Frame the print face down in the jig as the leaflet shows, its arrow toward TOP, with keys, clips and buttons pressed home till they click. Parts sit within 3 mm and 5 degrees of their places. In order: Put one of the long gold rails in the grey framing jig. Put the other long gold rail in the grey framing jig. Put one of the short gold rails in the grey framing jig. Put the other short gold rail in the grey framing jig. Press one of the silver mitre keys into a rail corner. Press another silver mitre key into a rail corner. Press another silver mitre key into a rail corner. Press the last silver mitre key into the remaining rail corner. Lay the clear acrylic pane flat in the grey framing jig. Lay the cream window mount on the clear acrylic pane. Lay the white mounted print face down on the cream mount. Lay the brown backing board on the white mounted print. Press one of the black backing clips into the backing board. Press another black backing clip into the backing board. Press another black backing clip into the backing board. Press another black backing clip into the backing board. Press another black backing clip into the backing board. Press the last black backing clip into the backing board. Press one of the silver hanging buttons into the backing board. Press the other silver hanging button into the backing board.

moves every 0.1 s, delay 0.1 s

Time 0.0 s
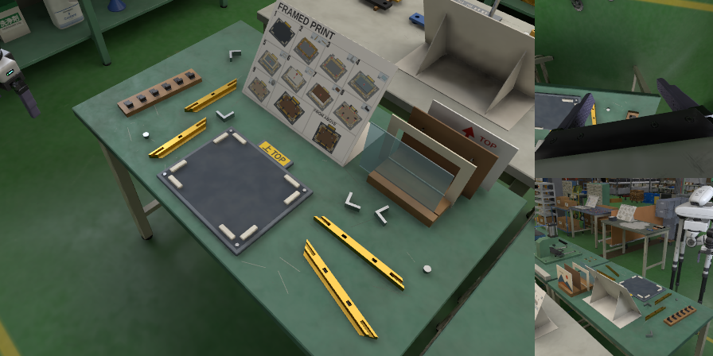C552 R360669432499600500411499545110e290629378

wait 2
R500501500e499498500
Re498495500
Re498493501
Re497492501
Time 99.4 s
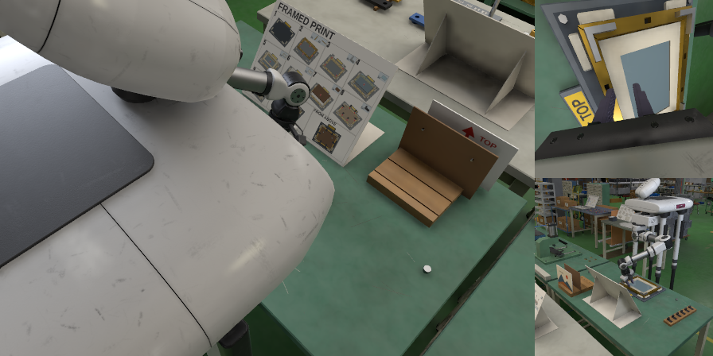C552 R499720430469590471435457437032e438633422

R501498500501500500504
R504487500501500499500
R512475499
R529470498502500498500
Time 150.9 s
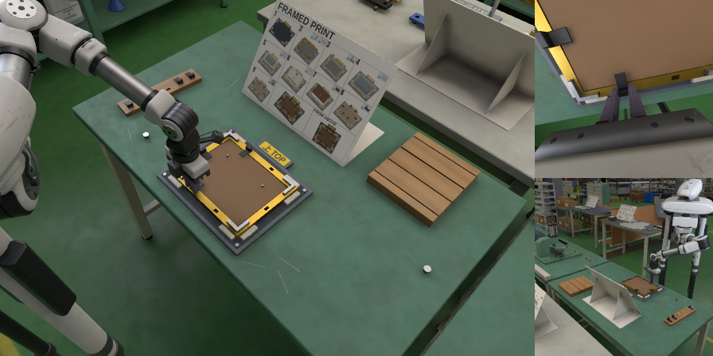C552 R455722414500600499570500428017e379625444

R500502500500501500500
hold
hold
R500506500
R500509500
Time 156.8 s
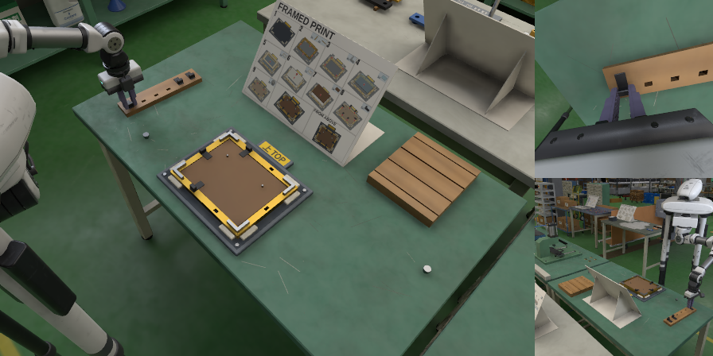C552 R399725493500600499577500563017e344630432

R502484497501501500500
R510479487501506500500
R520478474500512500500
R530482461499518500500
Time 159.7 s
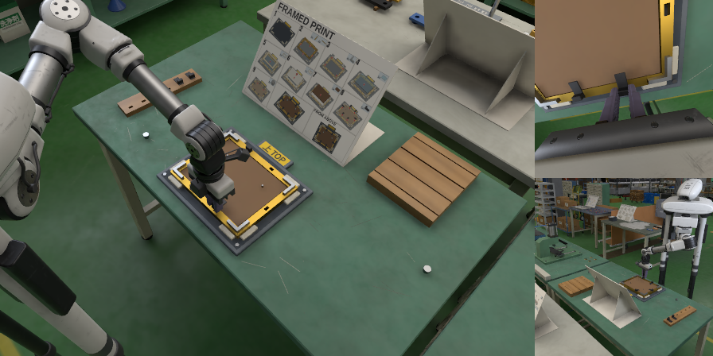C552 R471719399500600500570499428017e402625444

R500509500501501500500
R501508500
R500506500
hold
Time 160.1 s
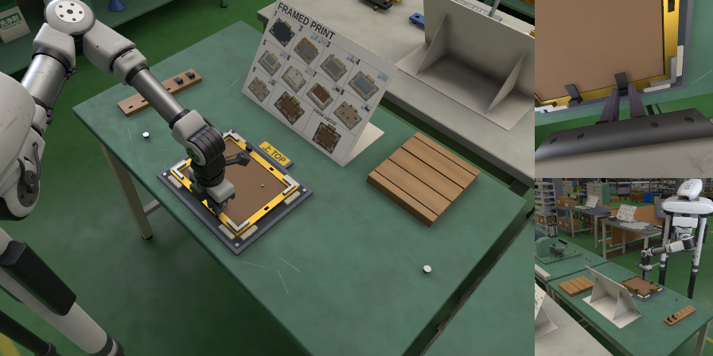C552 R471722399500600500569500428017e403626444

hold
R500506500
R500509500
R500509500
hold
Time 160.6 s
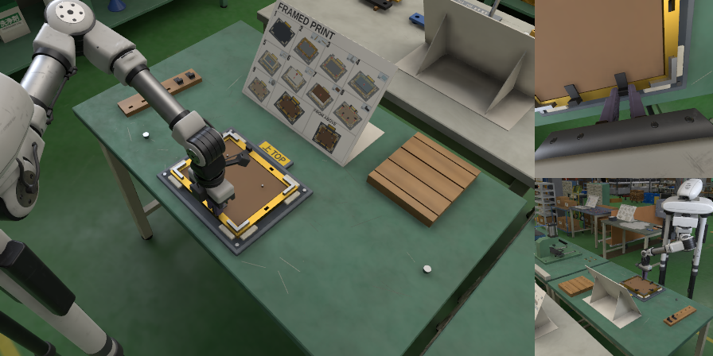C552 R471722399500600501569500428017e403627444

hold
R500505500
R500502500499499500511
R500501500
R500501500500500500500
hold
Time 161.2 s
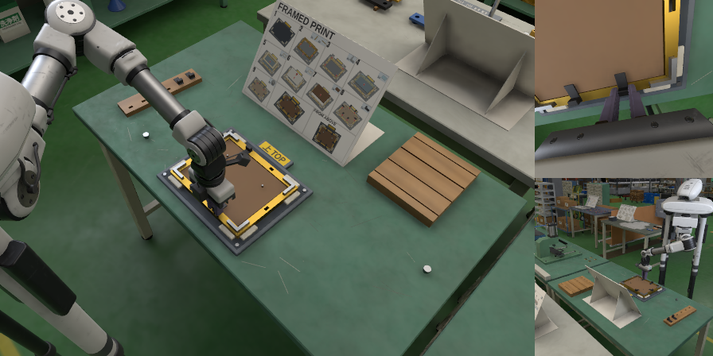C552 R471722399500600500569500428024e403627444

R500500500
hold
hold
R499489503500499500500
R497478510500496500503
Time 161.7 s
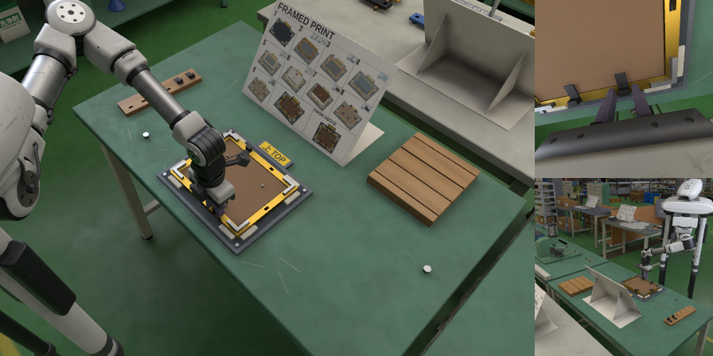C552 R471722399500600500569500428028e403627444

R492478528500490500500
R487486545500484500500
R484493557499480500500
R482496561500479500500
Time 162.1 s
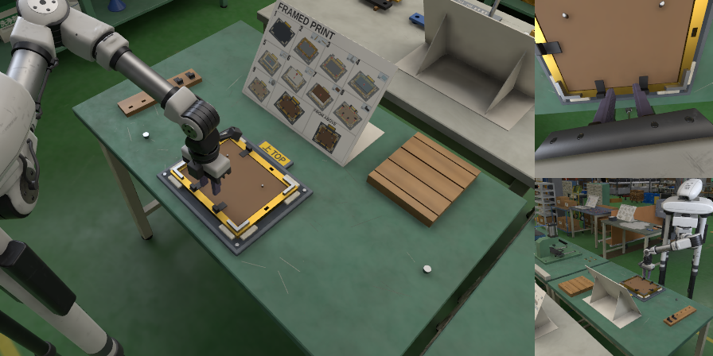C552 R467714412500600500581500441031e392621444

R481499562500479500500
R482501561500478500500
R482502561500478500500
R481502561500479501500
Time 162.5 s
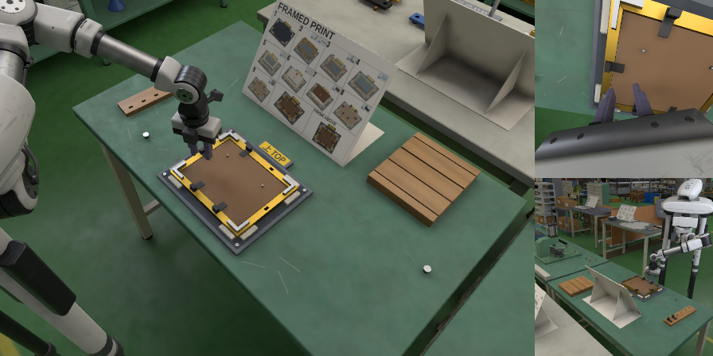C552 R459714438500600499595499469031e377621443

R481502562501479501500
R481502561501479500500
R481502561501479500500
R481502561500479500500
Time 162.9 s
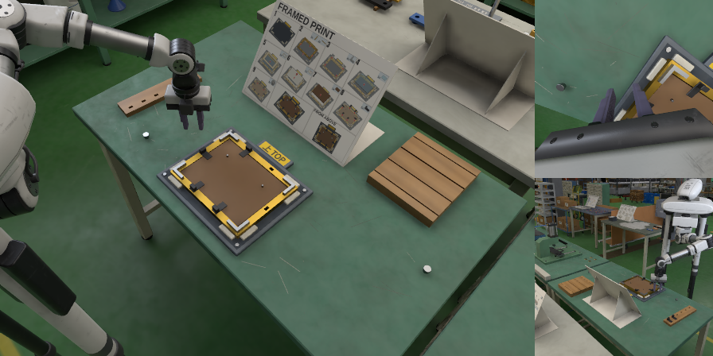C552 R451714464500600500600500500031e370623442

R482501561500479500500
R481501561501479501500
R481501561501479501500
R481500561501479500500
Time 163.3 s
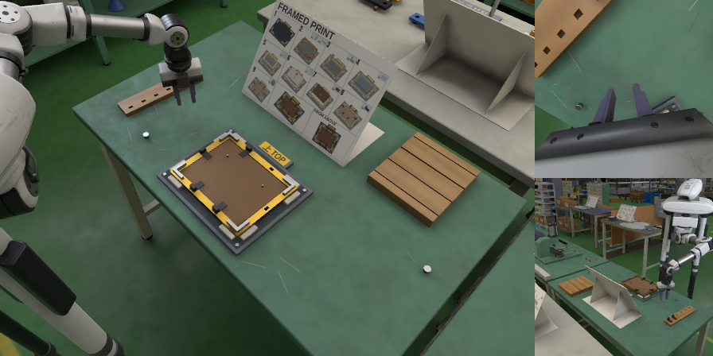C552 R442715490500600500595500531031e370628443

R482501561501479500500
R483504558500480501500
R487510546500484501500
R491514531501489500500
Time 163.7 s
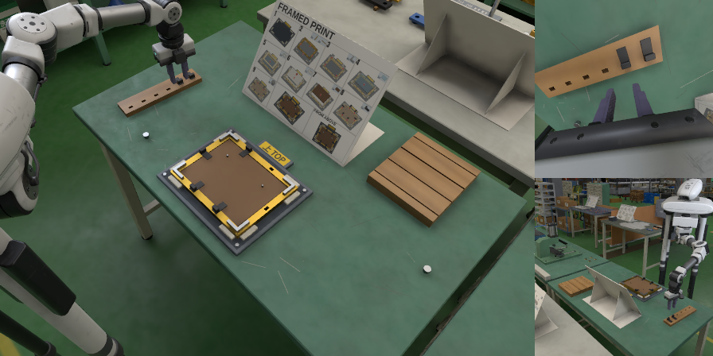C552 R434715515500600499582501558031e379635446

R495510516
hold
R501500501501500501500
hold
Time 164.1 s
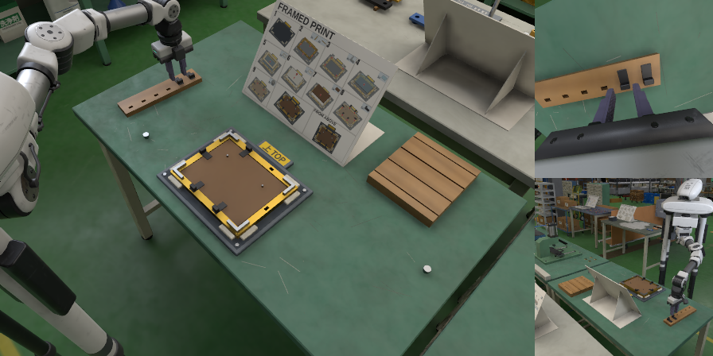C552 R432719521500600500578500563031e386641446

hold
hold
R501506500
R502513500
R502515500
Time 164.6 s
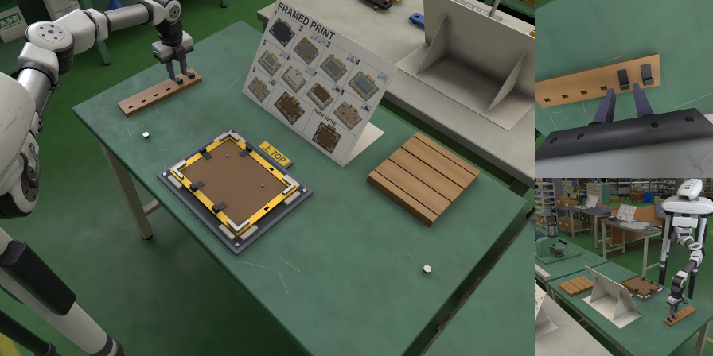C552 R433719521500600500578500563031e386641447

R501512500
R500507500
hold
hold
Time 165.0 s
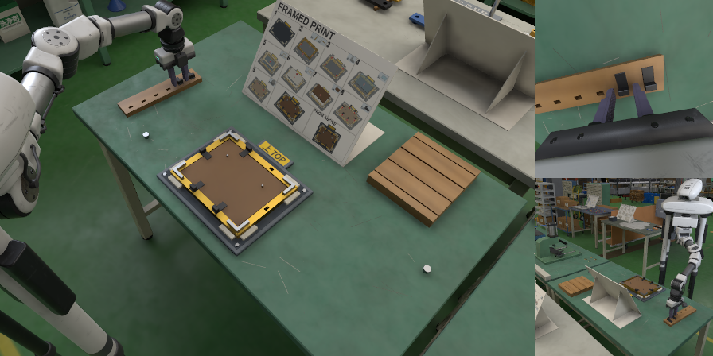C552 R433724521499600500578500563031e388644447

R500500500500500499469
hold
R500500500500500500500
hold
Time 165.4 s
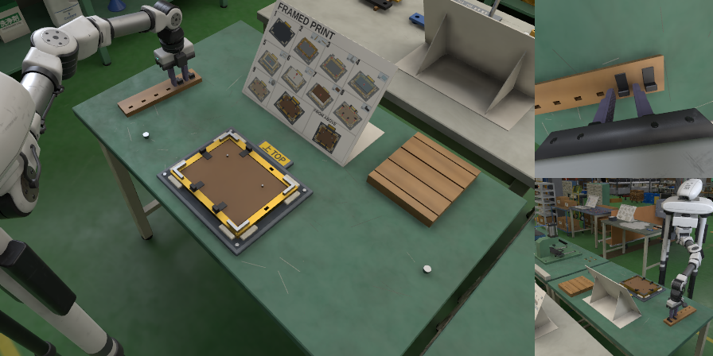C552 R433724521500600500578500563024e387645447

hold
hold
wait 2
R500492500
R501484498500502500500
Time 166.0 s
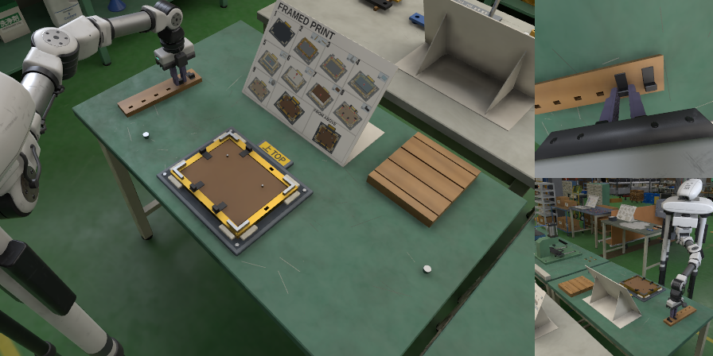C552 R433724521500600500578500563017e387644447

R504483493500511500500
R507489486500521500500
R510496480500530500500
R513502475499536499500
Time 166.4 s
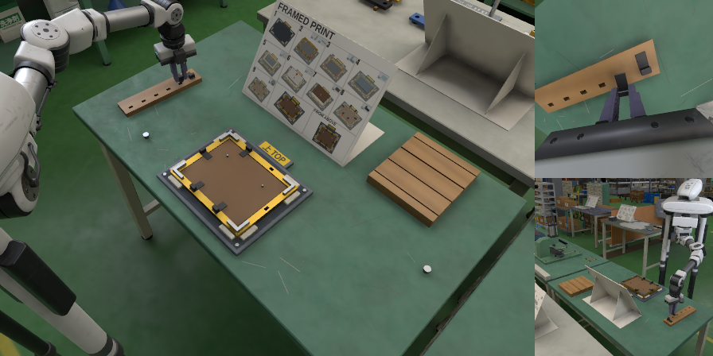C552 R435719517500600500589500545017e384640446

R514503474499538499500
R514503474500538500500
R513502475500538500500
R513502475500538499500
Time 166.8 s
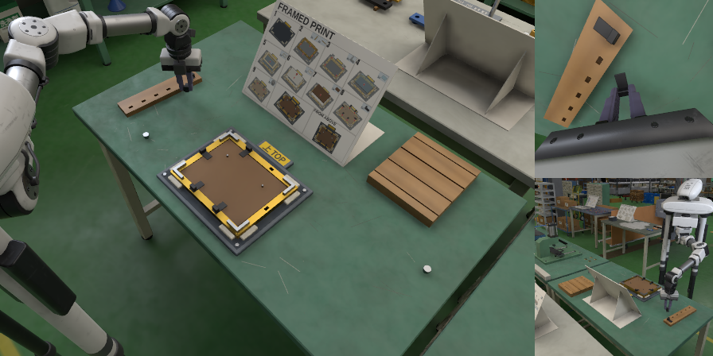C552 R441720506500600501600501491017e379638446

R514501474499538499500
R513500474500538500500
R513499474500538500500
R513499475500538500500
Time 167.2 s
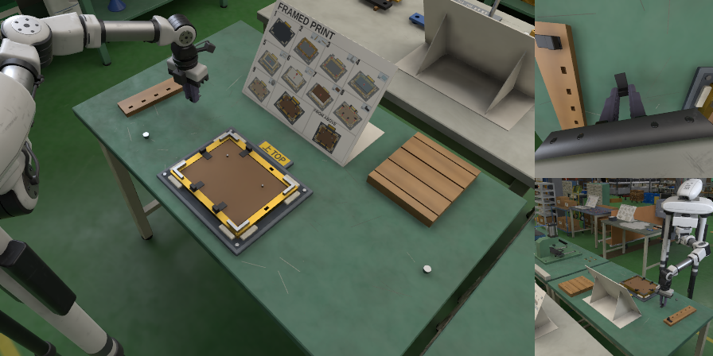C552 R447720495500600501579500439017e376637445

R514499475499538500500
R514499474499538500500
R513498474500538499500
R513498476500537499500
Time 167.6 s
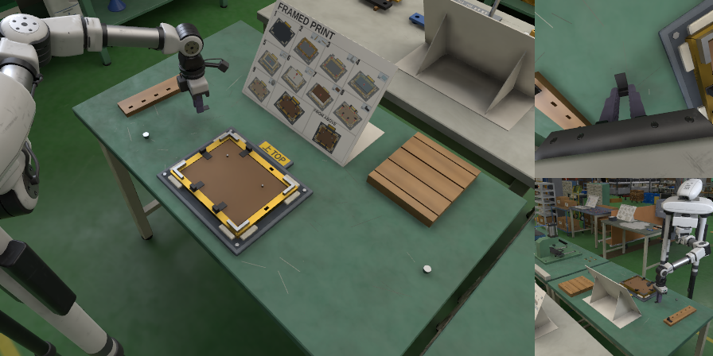C552 R453720484500600500535500406017e376636445

R511499480500530500500
R508500485500522500500
R504500492499513500500
hold
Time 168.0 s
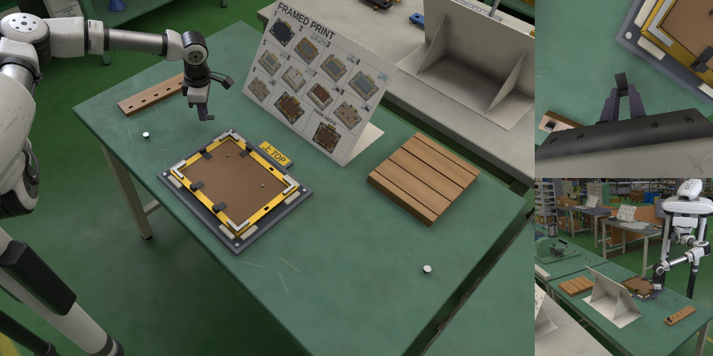C552 R457719477500600500495500400017e376635445

hold
R500500500
hold
B503496501
B509487502
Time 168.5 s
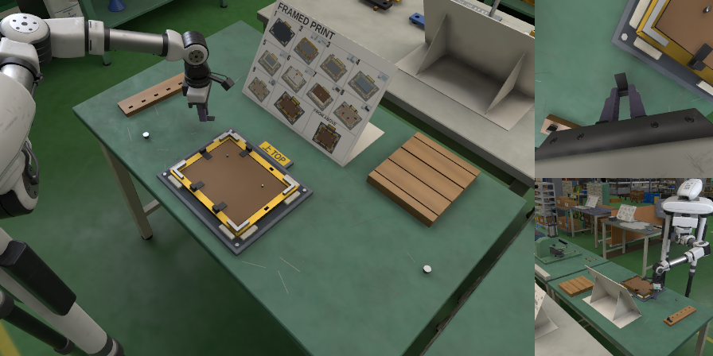C552 R457719476500600499493499400017e376636445

B517478502
B523470501
B526465502
B527463502
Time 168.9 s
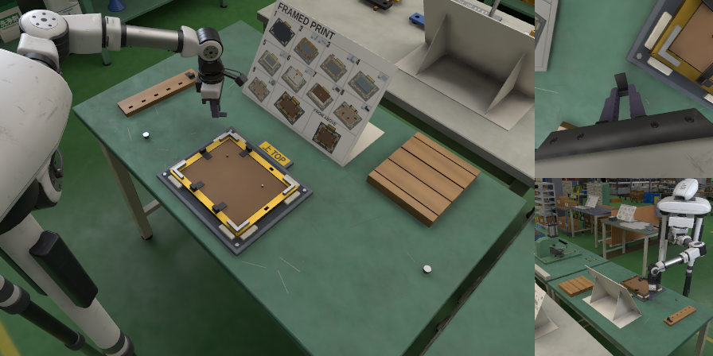C552 R468719481500600499494499400017e385636449

B526465502
B524468502
B519474502
B513483501
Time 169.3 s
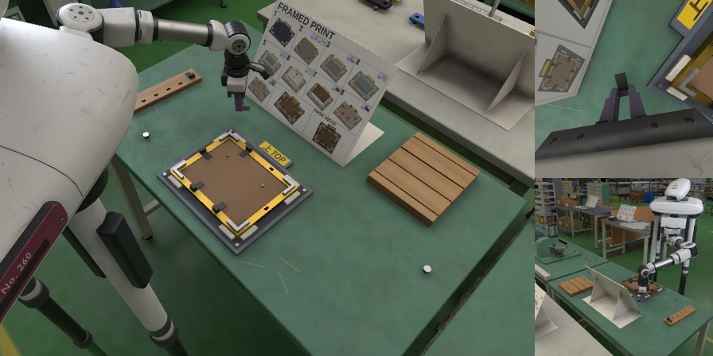C552 R483720488500600499495499400017e402636455

B506492501
hold
hold
hold
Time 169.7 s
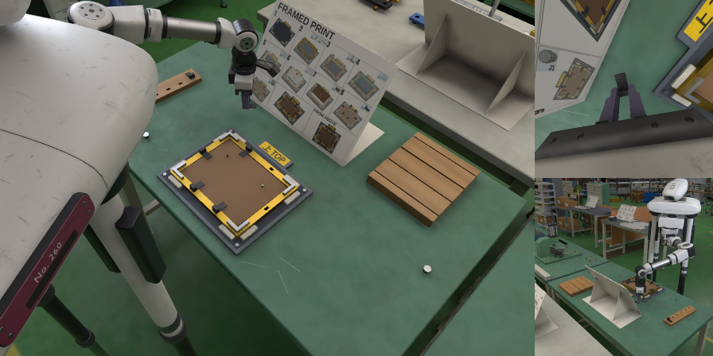C552 R487719490500600499495499400017e407636457

hold
hold
hold
R503499491500511500500
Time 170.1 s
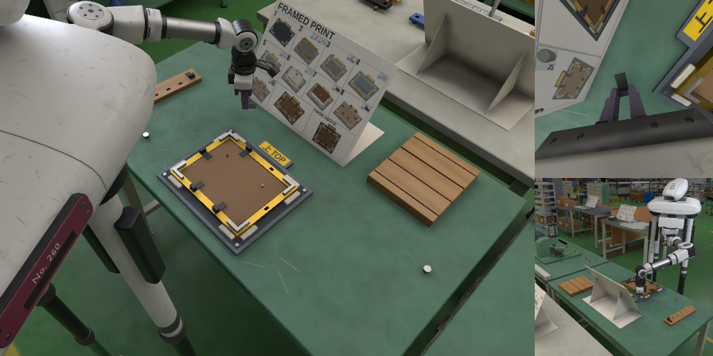C552 R486719490500600499495499400017e407636457

R507498481500522500500
R510497473500531500500
R511497468500536500500
R512497466500539500500
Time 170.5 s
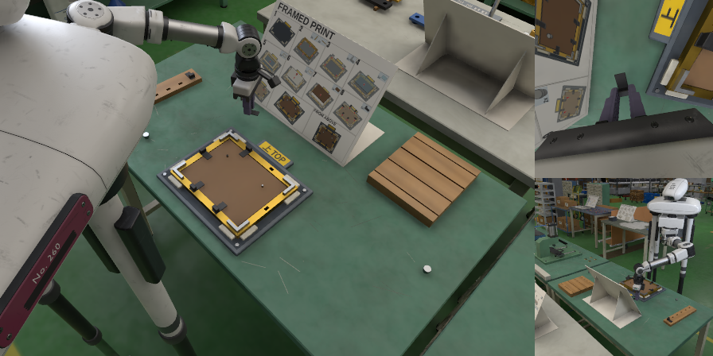C552 R490719481500600500461500408017e407635457

R512497467500539499500
R512498467499538499500
R511498467499538500500
R511498467500539500500
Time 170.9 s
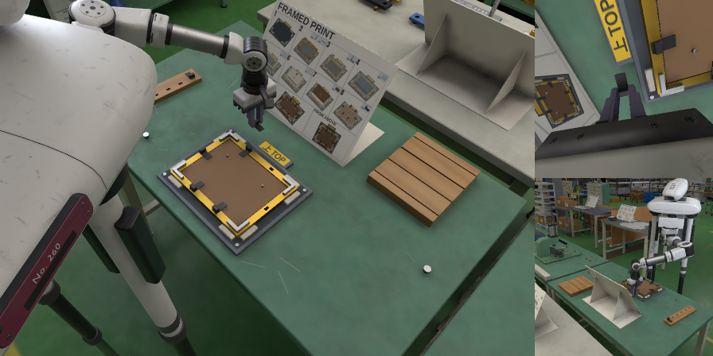C552 R495718467500600500418500443017e409634457

R511497467500539500500
R511497466500539500500
R511496466500538500500
R510495466500538500500
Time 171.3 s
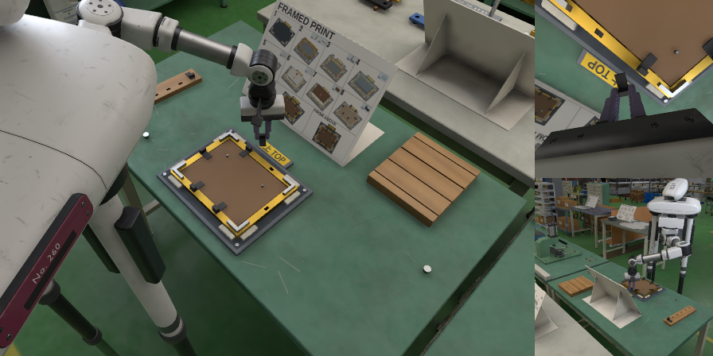C552 R500717453500600500400500498017e413633458

R509494467499538500500
R509495467499539499500
R509498468500537499500
R507505473500529500500
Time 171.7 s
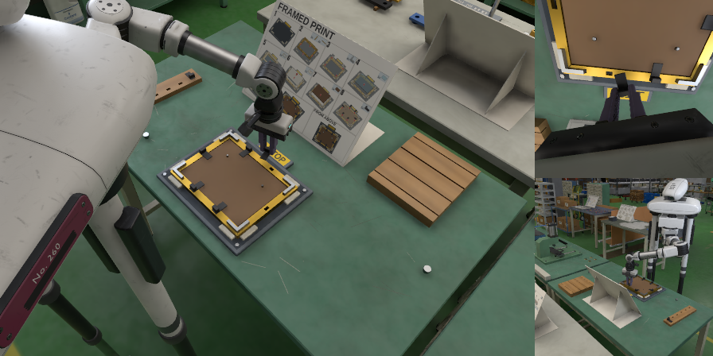C552 R504714439500600500414500552017e418632458

R505510481500520500500
R503508490499511500500
R501503497
R500501500500500500500
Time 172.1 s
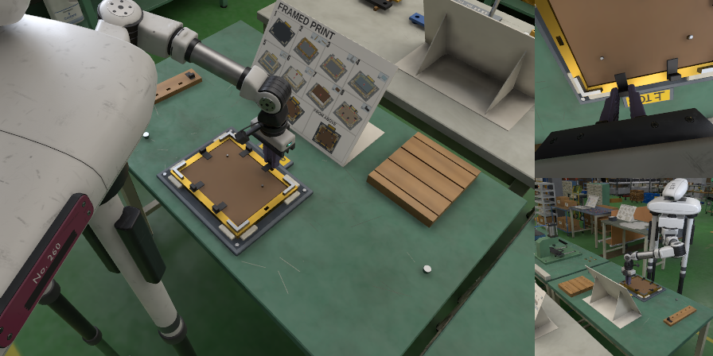C552 R506717432500600500430500572017e423634458

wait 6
R501500500
hold
hold
hold
R499505500500501500500
R499511500
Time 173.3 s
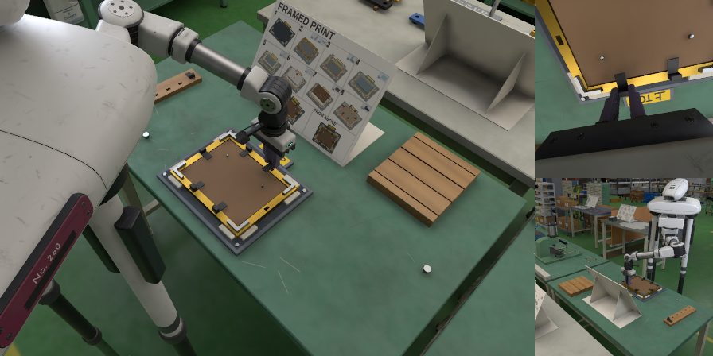C552 R506717432500600500430500572017e424634458

R500513500
R500510500
R500506500
hold
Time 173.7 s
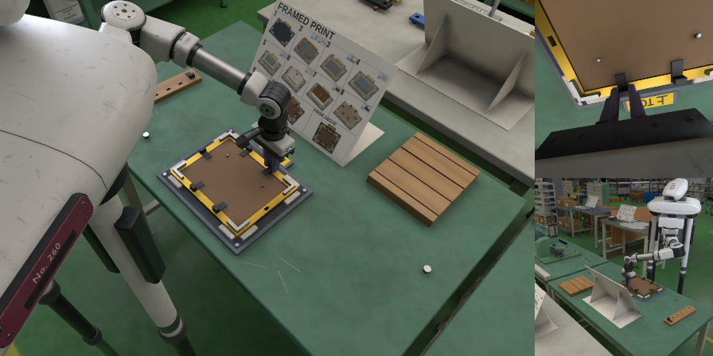C552 R506722432500600500431500572017e424636459

hold
R500506500
R500509500
R500509500
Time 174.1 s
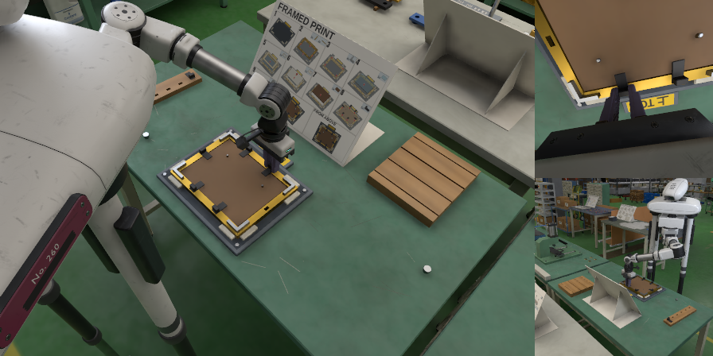C552 R506722432500600500431500572017e424636459

hold
hold
R500505500
R500502500499500500511
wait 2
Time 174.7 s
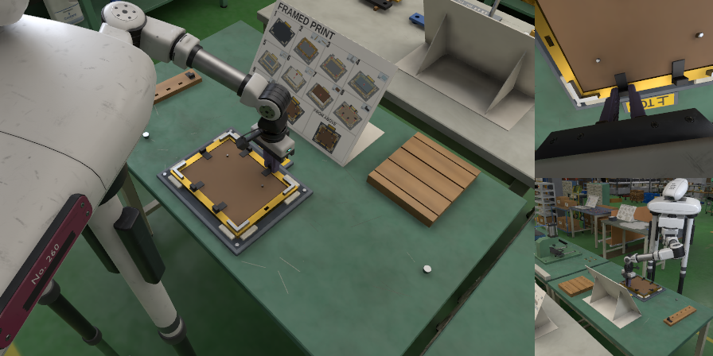C552 R506722432500600500431500572017e424636459

R500501500500500500500
hold
hold
hold
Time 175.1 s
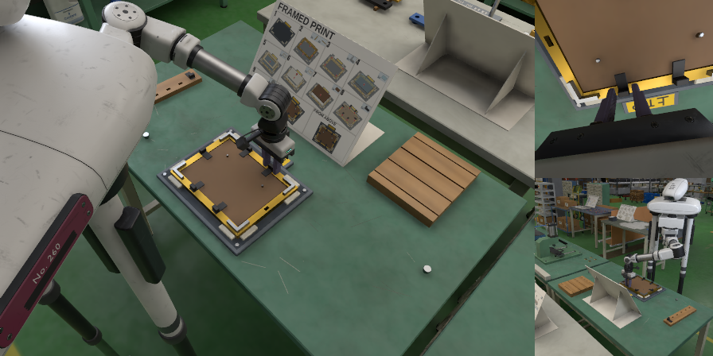C552 R506723432500600500431500572028e424636459

hold
R498488503500499500500
R495477508500496500500
R485475524500489500503
R474481540500483500500
